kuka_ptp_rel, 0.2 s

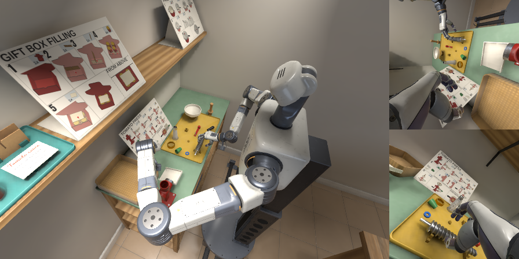R joints 34 63 -104 120 -44 -69 117, 384 -250 900, 43 0 -91, 91 0 43, 48, tips 15 15 124, 23 78 125, 6 78 125, -10 40 66, -22 39 59. L joints 77 43 -88 97 86 -47 -71, 599 101 1089, 59 0 -81, 30 93 23, 44, tips 15 -17 124, 23 -76 126, 6 -77 125, -10 -40 66, -21 -39 59. Torso joints 868. Base. Camera 198 572 1891, 21 -67 -72, -93 -36 6

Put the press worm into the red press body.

R: PTP_REL {A1 -1.22, A2 1.58, A3 0.22, A4 -1.44, A5 -3.33, A6 0.74, A7 3.35}
L: PTP_REL {A1 -0.04, A2 0.05, A3 0.03, A4 -0.07, A5 0.12, A6 0.02, A7 -0.17}
L: GRIP(44.6)
